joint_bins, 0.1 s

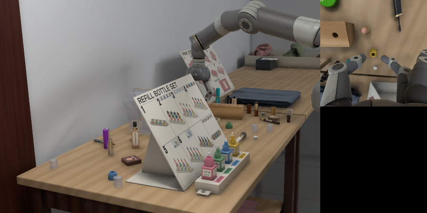R joints 11 70 -33 50 14 77 -66, 746 -305 55, 4 0 -100, 100 9 4, 42, tips 0 -34 176, 30 124 158, 0 32 178, -30 123 159. Torso joints 748. Base. Camera -64 1630 543, 45 -86 -24, -89 -46 -3

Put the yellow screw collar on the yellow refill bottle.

128 130 129 128 129 125 129 55 128 132 127 128 127 128 128 122 126 128 127 129 128 128 128 128
